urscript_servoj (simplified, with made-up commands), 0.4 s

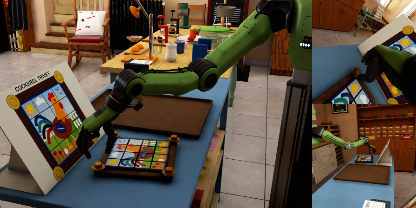R joints 50 18 49 -65 18, 713 -380 82, 0 -1 -100, 88 -48 1, 42, tips 15 19 124, 24 76 126, 6 76 125, -10 42 59. Torso joints 693. Base. Camera 1318 353 605, -71 -60 -37, -65 76 1
servoj([0.8762, 0.3166, 0.8607, -1.1321, 0.3152])
rq_move(143)
set_thumb([0.015, 0.019, 0.124])
set_index([0.024, 0.076, 0.126])
set_middle([0.006, 0.076, 0.125])
set_ring([-0.010, 0.042, 0.059])
set_torso([0.693])
set_base([0.000, 0.000, 0.0000])

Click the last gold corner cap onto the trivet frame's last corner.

servoj([0.8171, 0.3376, 1.2103, -1.4482, 0.3458])
rq_move(125)
set_thumb([0.015, 0.015, 0.124])
set_index([0.024, 0.079, 0.125])
set_middle([0.006, 0.078, 0.125])
set_ring([-0.010, 0.041, 0.065])
set_base([0.000, 0.000, -0.0003])
